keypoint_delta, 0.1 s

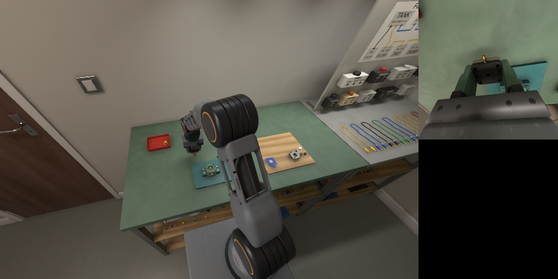R -81 623 523, -3 99 14, 97 0 24, 48. Base. Head -15 47. Camera 714, 0 73 68, 100 0 0

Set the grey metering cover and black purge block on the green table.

R499534496503497513488498510
